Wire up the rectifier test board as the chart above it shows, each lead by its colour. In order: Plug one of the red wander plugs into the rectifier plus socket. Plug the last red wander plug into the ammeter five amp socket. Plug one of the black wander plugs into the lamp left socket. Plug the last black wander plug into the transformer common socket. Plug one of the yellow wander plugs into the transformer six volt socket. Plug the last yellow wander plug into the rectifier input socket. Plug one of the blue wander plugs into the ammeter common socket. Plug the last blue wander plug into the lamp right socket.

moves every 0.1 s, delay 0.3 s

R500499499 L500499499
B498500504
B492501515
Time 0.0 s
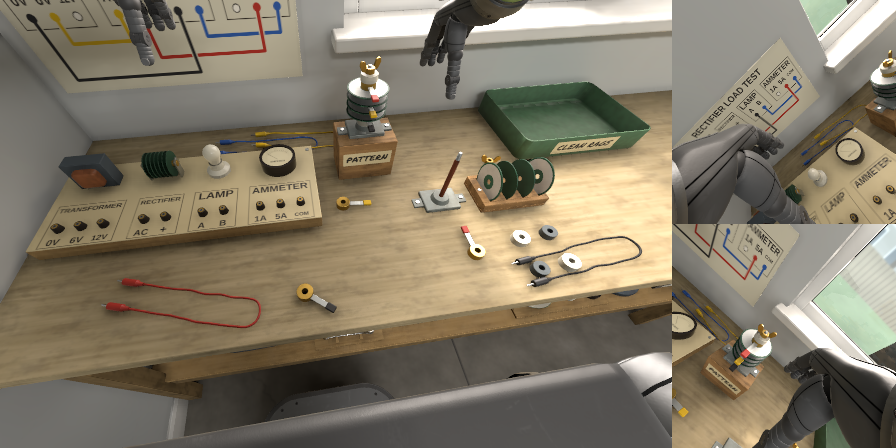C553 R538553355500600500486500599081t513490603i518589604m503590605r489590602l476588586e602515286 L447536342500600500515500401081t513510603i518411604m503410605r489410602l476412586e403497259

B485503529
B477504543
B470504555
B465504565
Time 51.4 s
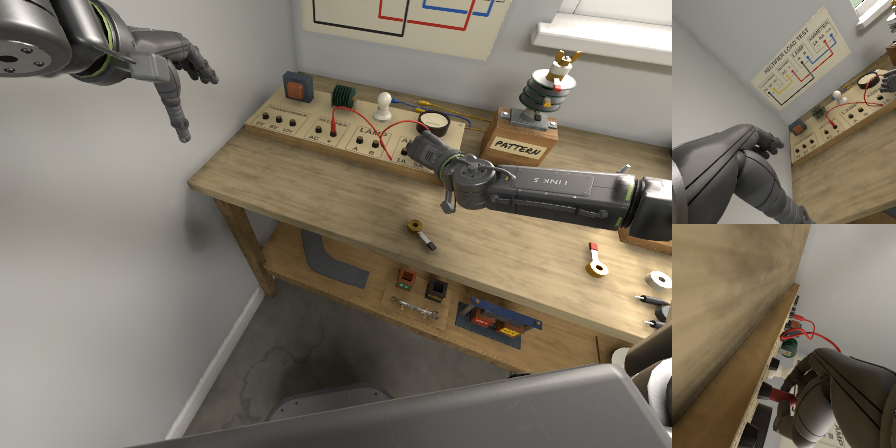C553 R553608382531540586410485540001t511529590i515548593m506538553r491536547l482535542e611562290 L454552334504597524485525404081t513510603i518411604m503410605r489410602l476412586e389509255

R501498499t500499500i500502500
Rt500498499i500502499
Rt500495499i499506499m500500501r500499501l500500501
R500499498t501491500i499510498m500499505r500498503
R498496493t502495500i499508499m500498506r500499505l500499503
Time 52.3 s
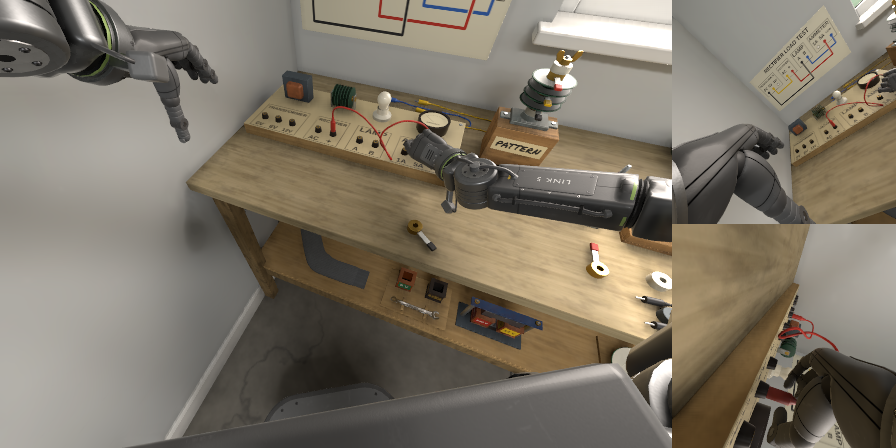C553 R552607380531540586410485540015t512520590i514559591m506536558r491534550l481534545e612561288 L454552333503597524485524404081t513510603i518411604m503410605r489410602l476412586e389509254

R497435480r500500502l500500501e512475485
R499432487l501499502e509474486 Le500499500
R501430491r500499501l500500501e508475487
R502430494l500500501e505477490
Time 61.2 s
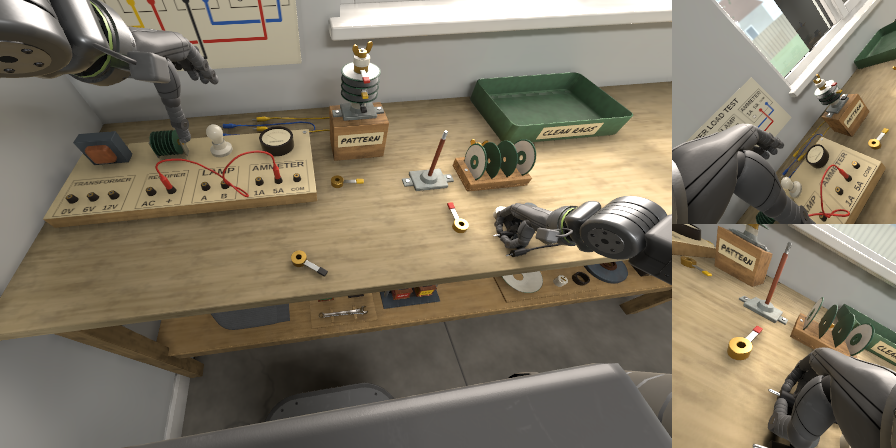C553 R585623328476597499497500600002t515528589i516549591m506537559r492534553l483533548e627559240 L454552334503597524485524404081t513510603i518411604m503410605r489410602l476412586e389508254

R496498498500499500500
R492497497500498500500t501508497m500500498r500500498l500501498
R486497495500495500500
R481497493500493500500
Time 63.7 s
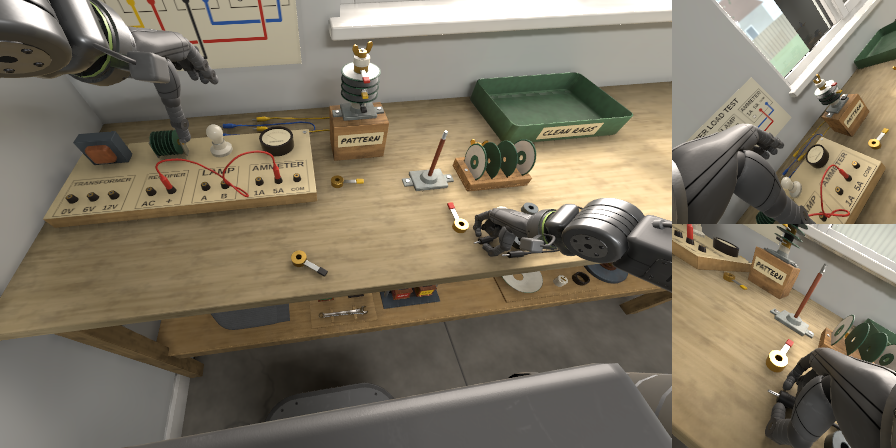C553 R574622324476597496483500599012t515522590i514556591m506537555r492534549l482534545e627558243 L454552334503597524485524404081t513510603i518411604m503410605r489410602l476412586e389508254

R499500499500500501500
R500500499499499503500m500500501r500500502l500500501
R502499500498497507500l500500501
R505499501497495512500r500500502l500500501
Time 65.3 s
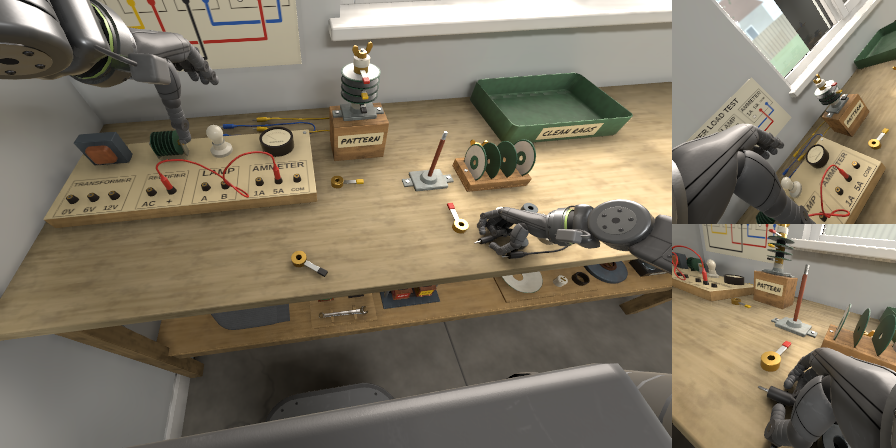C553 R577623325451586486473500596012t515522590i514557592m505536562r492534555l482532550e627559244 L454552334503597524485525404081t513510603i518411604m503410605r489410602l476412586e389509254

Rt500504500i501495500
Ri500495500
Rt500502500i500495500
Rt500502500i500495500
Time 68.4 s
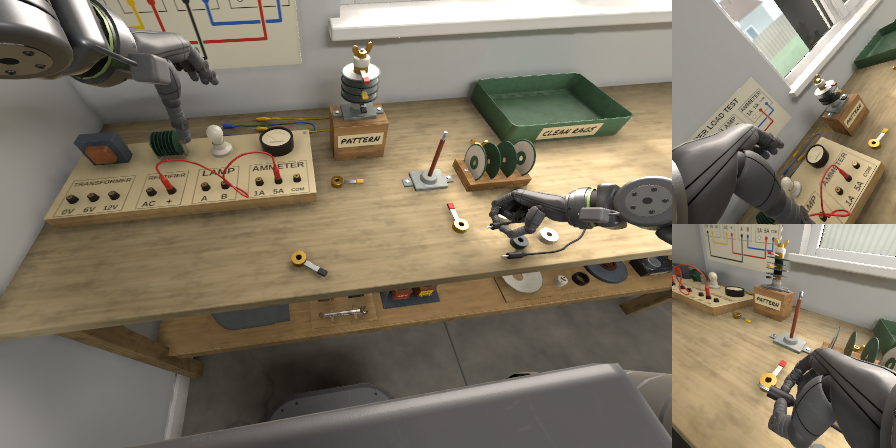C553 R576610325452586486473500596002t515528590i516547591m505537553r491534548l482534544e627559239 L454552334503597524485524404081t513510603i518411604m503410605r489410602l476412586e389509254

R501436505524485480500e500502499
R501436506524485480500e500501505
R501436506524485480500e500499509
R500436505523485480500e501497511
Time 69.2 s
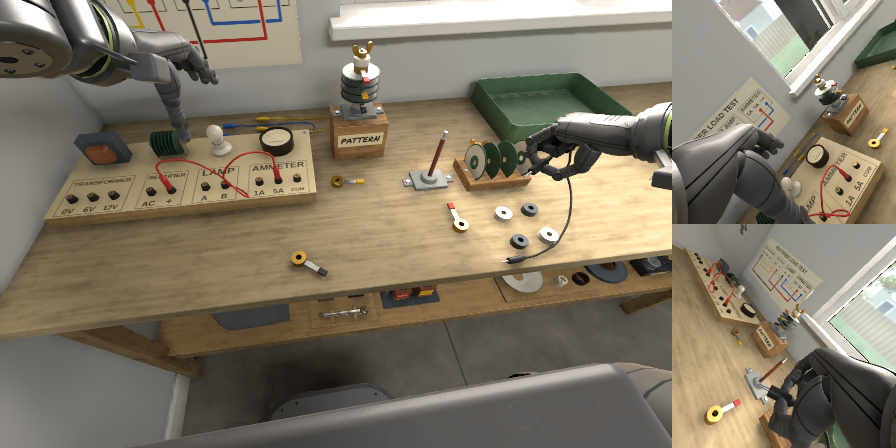C553 R578571331491597525439475575002t515528590i516547592m505538552r492535547l482535543e627558240 L454552334503597524485524404081t513510603i518411604m503410605r489410602l476412586e389509254

R504432494524485480500
R505431492524485480500
R507430490524485479500
R507430489523485480500
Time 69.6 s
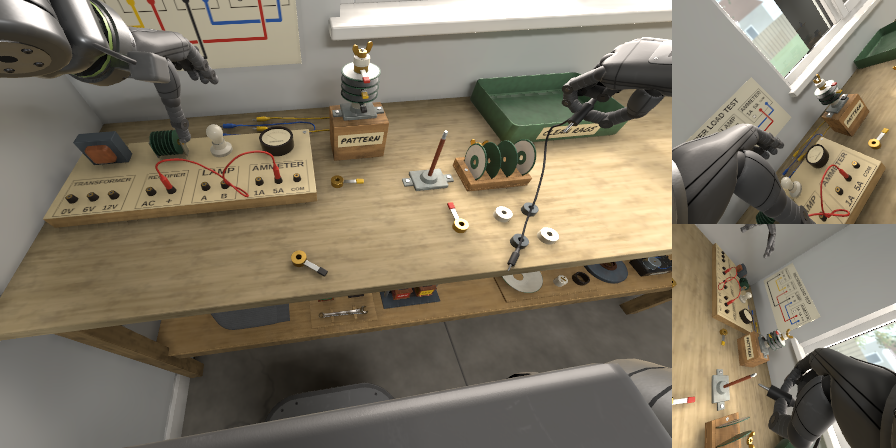C553 R580549331506587550421474556002t515528590i516547592m505538552r492535547l482535543e627556245 L454552334503597524485524404081t513510603i518411604m503410605r489410602l476412586e389508254

R507429488523485480500
R505428489523485481500
R493429490521485482500
R478434493518486485500
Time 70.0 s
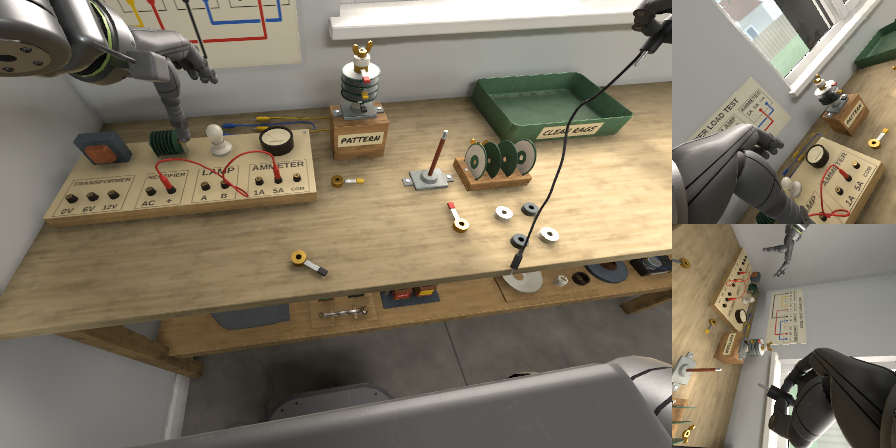C553 R583525329514568572408482535002t515528590i516547592m505538552r492535547l482535543e627551251 L454552334503597524485525404081t513510603i518411604m503410605r489410602l476412586e389508254

R456450497514487489500e489467531
R438469501510488492500e487467528
R426486504506490496500
R422495506503490498500
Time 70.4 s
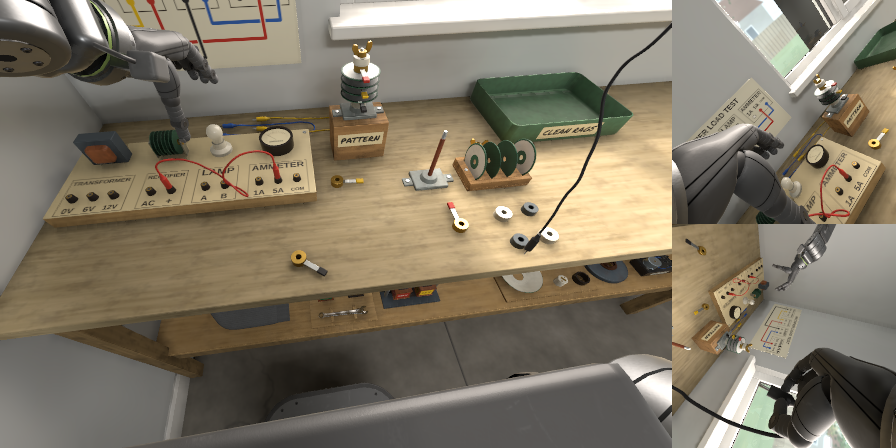C553 R580502327511547588401495515002t515528590i516547592m505538552r492535547l482535543e624541261 L454552334503597524485525404081t513510603i518411604m503410605r489410602l476412586e389508254

R420500507501490500500
R420502507501490500500
R420505507500490501500
R421509507500491501500e471475532
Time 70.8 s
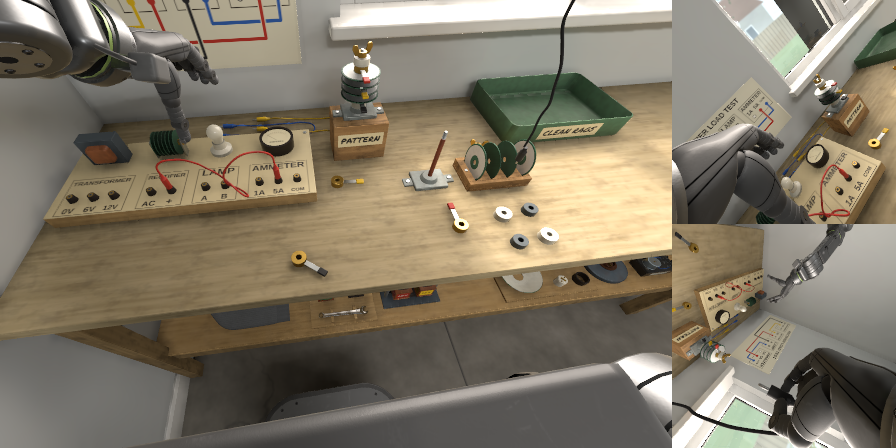C553 R556496329503540592400500503002t515528590i516547592m505538552r492535547l482535543e619532271 L454552334503597524485524404081t513510603i518411604m503410605r489410602l476412586e389508254

R425521507500492501500
R432535506500494501500
R445551505500495501500
R456563504500496501500
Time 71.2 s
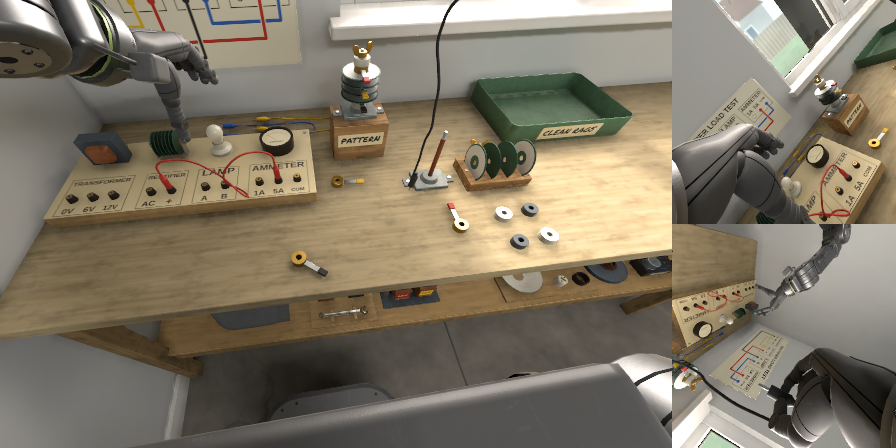C553 R530498332494540591400500493002t515528590i516547592m505538552r492535547l482535543e610523282 L454552334503597524485524404081t513510603i518411604m503410605r489410602l476412586e389508254

R461569503500496501500e492515519
R459569502500496500500e486513523
R452564500500495500500
R446560500500495500500
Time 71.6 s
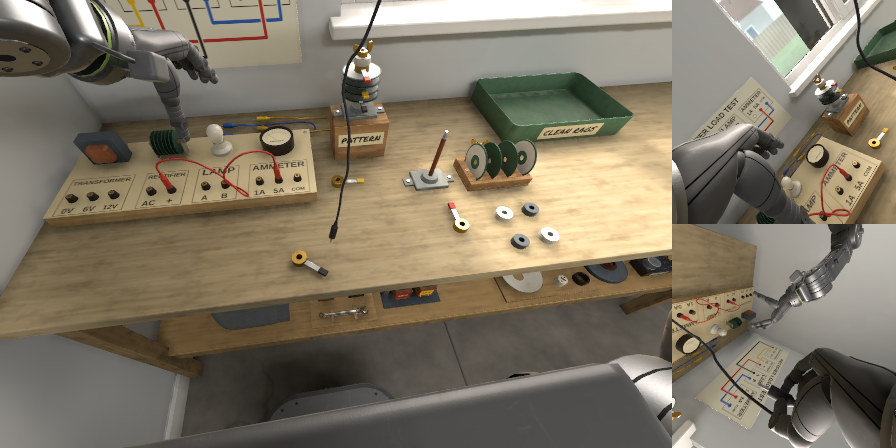C553 R512514335489540591401500488002t515528590i516547592m505538552r492535547l482535543e606525289 L455552334503597524485525404081t513510603i518411604m503410605r489410602l476412586e389508254

R442556500500494500500
R441555500500494500500
R440553499500494501500
R440553499500494501500
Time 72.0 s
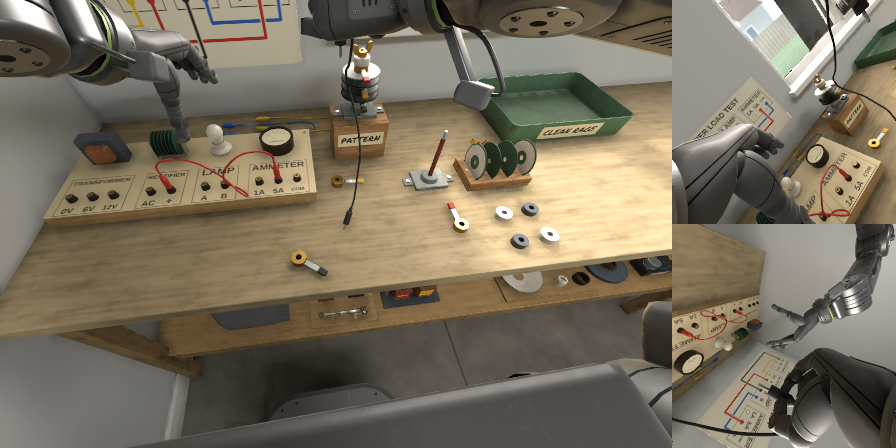C553 R496535336485540591401500484002t515528590i516547592m505538552r492535547l482535543e596528300 L454552334503597524485525404081t513510603i518411604m503410605r489410602l476412586e389508254

R440553499500494501500e444530531
R441553500500494500500e445533526
R441553500500494500500e445536521
R441553501500494500500
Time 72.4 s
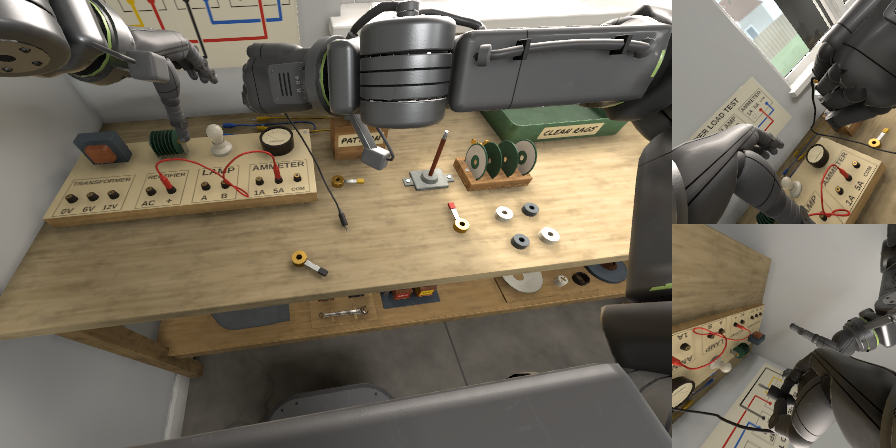C553 R476553336479540589403500477002t515528590i516547592m505538552r492535547l482535543e579537312 L455552333503597524485524404081t513510603i518411604m503410605r489410602l476412586e389508254

R441554501500494500500
R441554502500494500500
R442554505500495500500
R444553511501495500500
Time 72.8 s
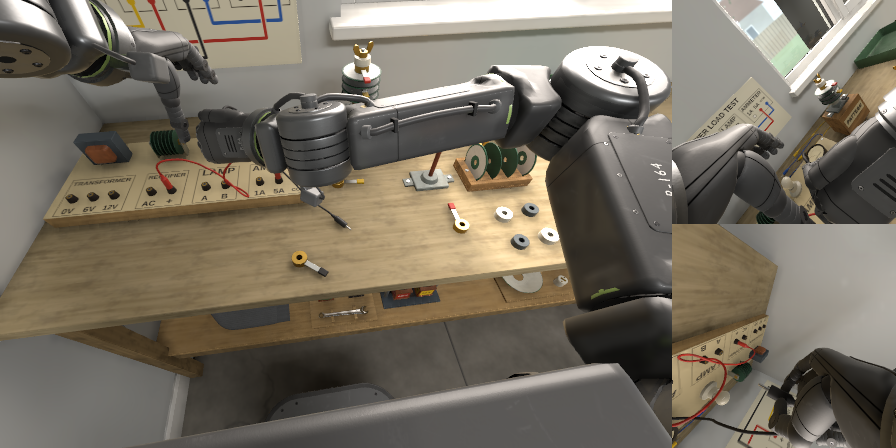C553 R456571336473540587404500471002t515528590i516547592m505538552r492535547l482535543e560549319 L455552333503597524485524404081t511511603i518411604m503410605r489410602l476412586e390508254

R452550525501496500500
R462545540501497501500e464525492
R476536549500498501500e473516493
R487526550
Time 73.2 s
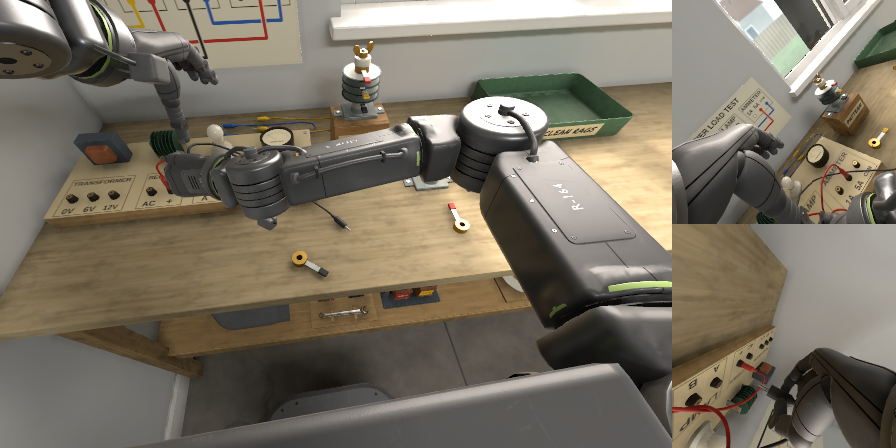C553 R436589339468540586406500465002t515528590i516547592m505538552r492535547l482535543e543562318 L455552333504597524485525404081t512511603i518411604m503410605r489410602l476412586e390508254

R495515536
R500507521
Rt503521487i505479485r500501500
hold
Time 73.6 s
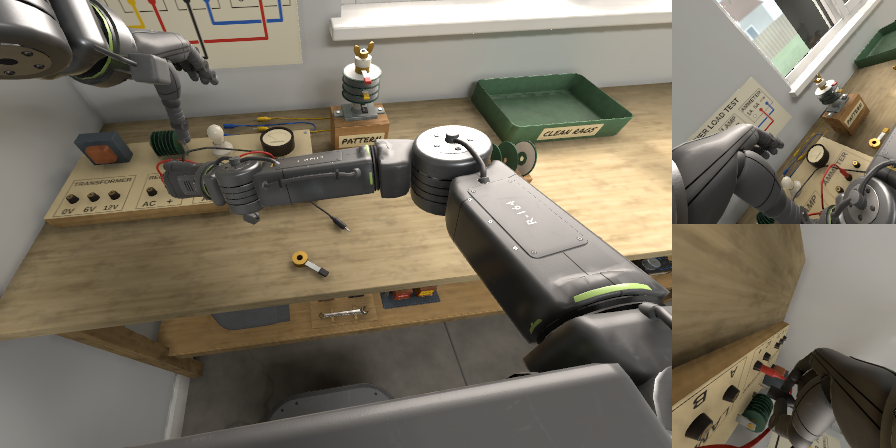C553 R427601353465540585407499462002t515528590i516547592m505538552r492535547l482535543e536567316 L455552333504597524485525404081t512511603i518411604m503410605r489410602l476412586e390508254

hold
hold
hold
hold
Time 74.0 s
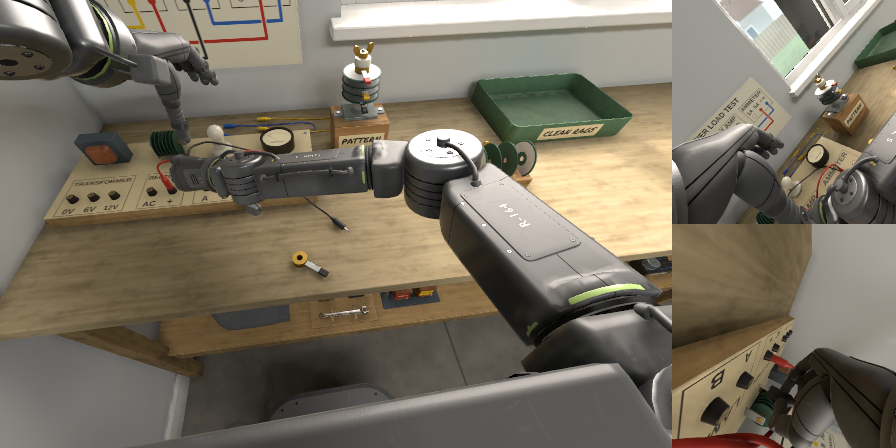C553 R427602357465540585407499462002t515528590i515547592m505538552r492536547l482535543e535567316 L455552333504597524485525404081t512511603i518411604m503410605r489410602l476412586e390508254

R503499500
hold
hold
hold
hold
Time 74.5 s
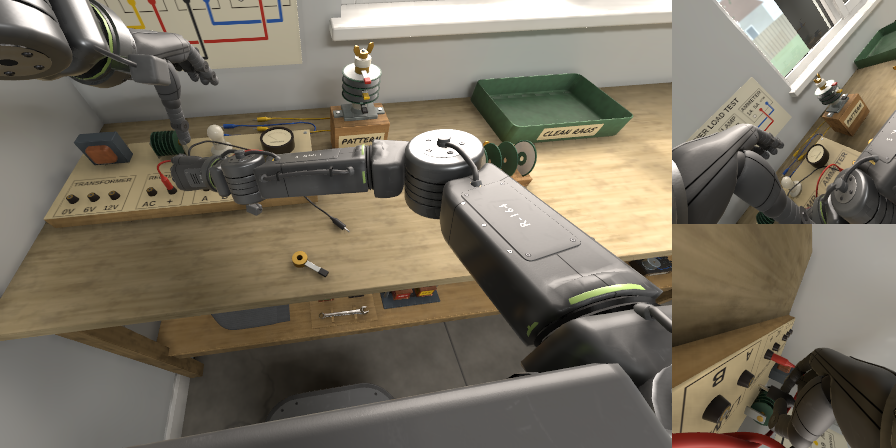C553 R427602357465540585407499463002t515528590i515547592m505538552r492536547l482535543e536567316 L455552333504597524485525404081t512511603i518411604m503410605r489410602l476412586e390508254

R501500499
R501502498501500500500
R502505498502500500500
R502506498
R502507499
R501507499501500500500
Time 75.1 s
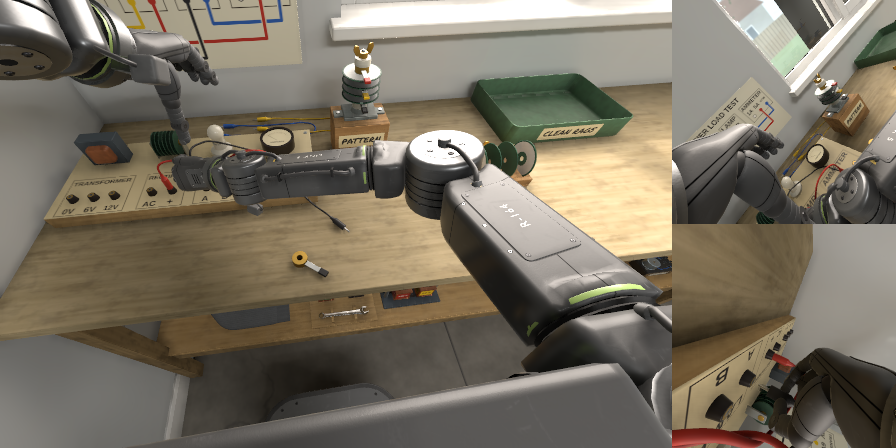C553 R428603357465539585407500462002t515528590i515547592m505538552r492536547l482535543e536568316 L455552333504597524485525404081t512511603i518411604m503410605r489410602l476412586e390508254

R501507499
R501505499
hold
hold
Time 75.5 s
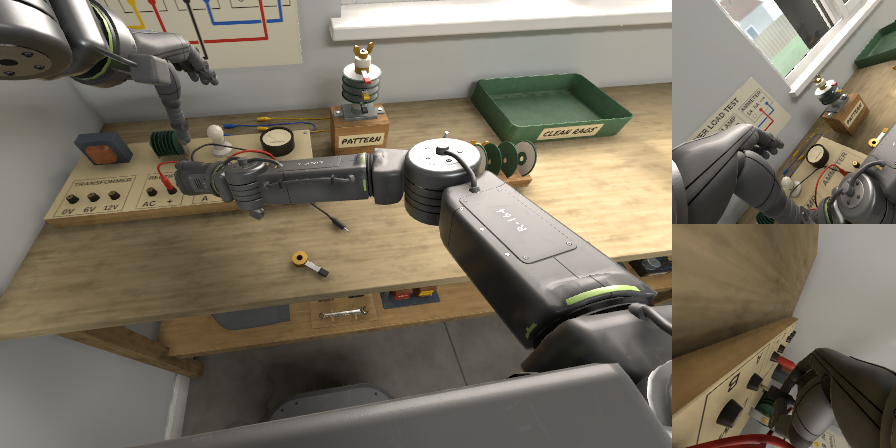C553 R428605357465538586407500462002t515528590i515547592m505538552r492536547l482535543e536571315 L455552333504597524485525404081t512511603i518411604m503410605r489410602l476412586e390508254

hold
R502502499t504524484i506477482
R502504499t504525483i506476480
R502506500499500502500t504525482
R502507500498500505500t504525482i506475479
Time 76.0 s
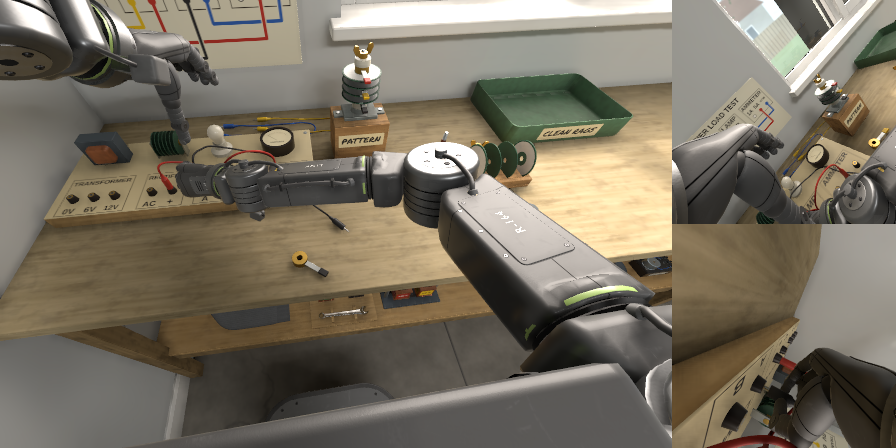C553 R428606357465538586407500462002t515528590i515547592m505538552r492536547l482535543e535571315 L455552333504597524485525404081t512511603i518411604m503410605r489410602l476412586e390508254

R502508500497500507500
R503509501497500508500
R502509501
R502509501
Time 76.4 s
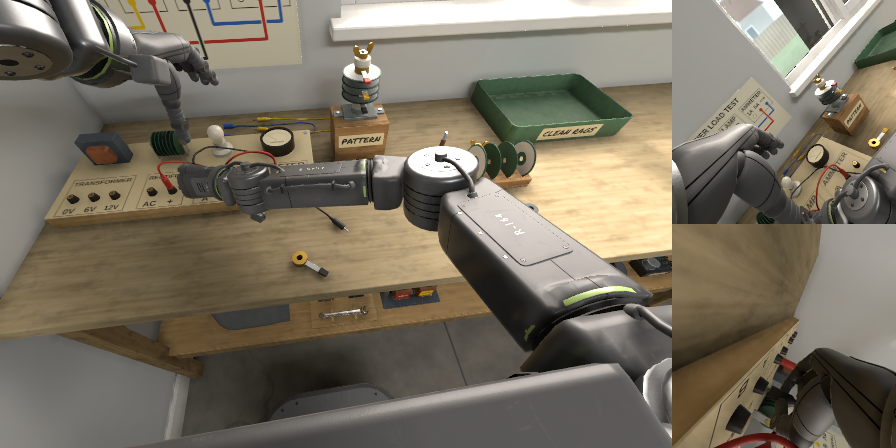C553 R428607357464538585407497462002t513529590i515547592m505538552r492536547l482535543e536575314 L455552334504597524485525404081t512511603i518411604m503410605r489410602l476412586e390509254

R502509501
hold
hold
hold
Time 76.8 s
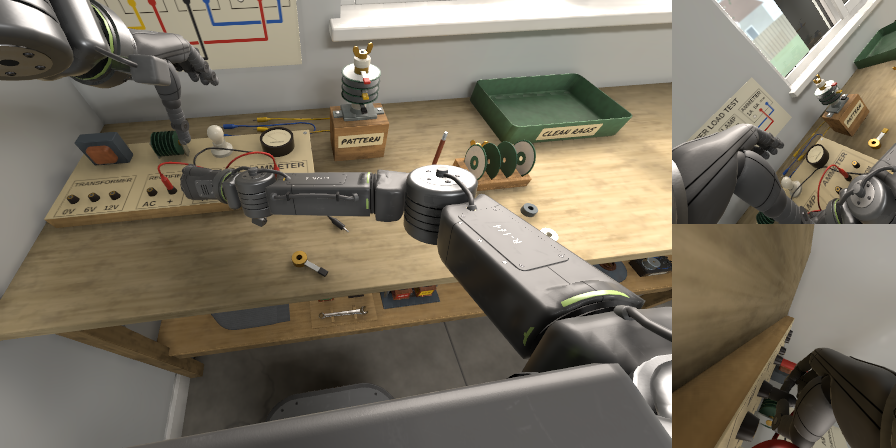C553 R428609357462537584408491462001t511529590i515548593m505538552r492536547l482535543e537580313 L454552334504597524485525404081t512511603i518411604m503410605r489410602l476412586e389509255

hold
Lm500501500
Li498500500m500513500r500507501l500501501
Li497500500m500540488r500532497l501517506
Li496500500m501546471r501553476l505544499
Li497500500m502536460r502546460l506553476
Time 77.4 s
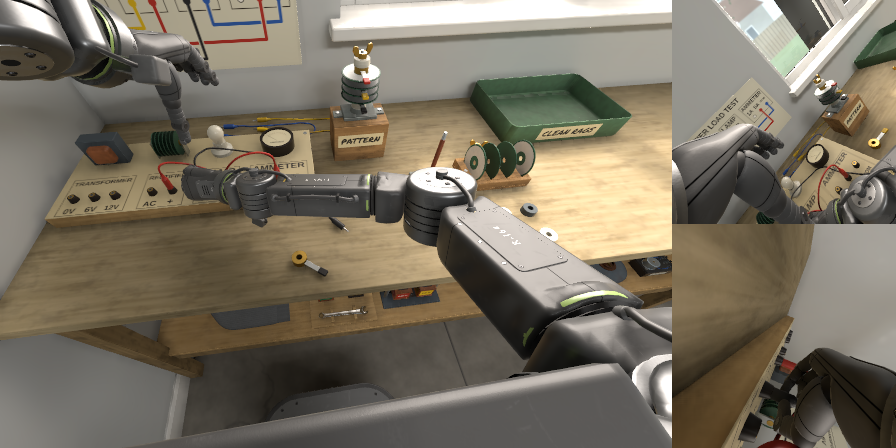C553 R428609357462537584408490462001t510530590i515548593m505538552r492536547l482535543e537580313 L454552334504597524485525404081t512511603i518411604m503411605r489410602l476412586e389509255

Lm502516469r501523459l504535460
Li499500500l502513468
Lm500501495r500500493l500500485
Lr500500498l501500497
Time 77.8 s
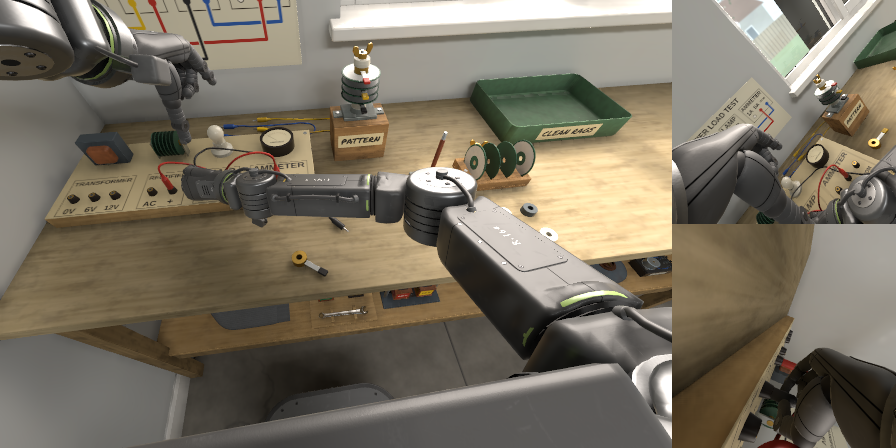C553 R428609357462538584408490462001t510530590i515548593m505538552r492536547l482535543e537580313 L454552334504597524485525404062t513511603i514411604m505461572r491465572l482464576e389509255

Rt507522485i506477481m500499501l500500501 Lt500495501i500506501r500500498l500499497
R501506501t506512494i503488491m500499504r500499503l501499502 Lt500491500i500511498
R501505501t504498500i500504498m500500506r500497505l500499504 Lt500488495i500511495
Rt504491502i499510499m500499508r500499504l500499506 Lt500487489i500511488
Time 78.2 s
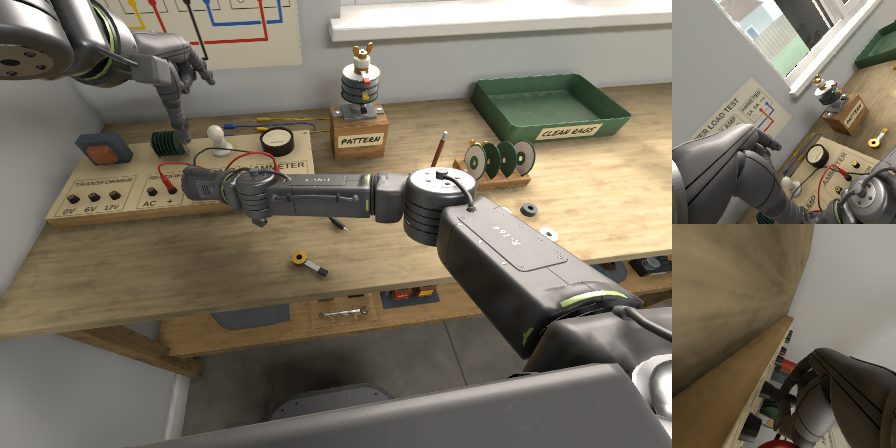C553 R428609357462538584408490462001t510530590i515548593m505538552r492536547l482535543e537580313 L454552334504597524485525404059t513510604i513413604m505464563r491466557l482468552e389509255

Rt504490502i499510499m500499506l500499505 Lt500489488i500510489
Rt502490501i499508500r500500502 Lt500489491i500510492
Rt501496499i500502500 Lt501489495i501510497
Rt500500499m500501503r500500502 Lt501490498i501505499
